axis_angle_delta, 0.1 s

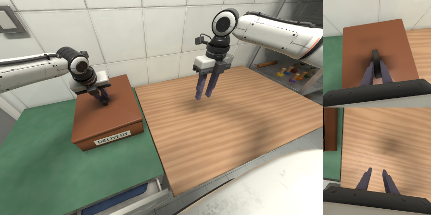R 439 -370 181, 0 0 -100, -5 -100 0, 41. L 678 29 126, 44 -9 -89, -6 -100 8, 22. Base. Head -25 44. Camera 144 -34 502, 65 -30 -69, -42 -91 0

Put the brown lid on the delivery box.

right position: 0.0 0.0 0.0
left position: 0.6 -0.5 0.1; rotation: 0.03 -1.00 0.00 1.1; gripper: 1.4
base: 0.0 0.0 0.0
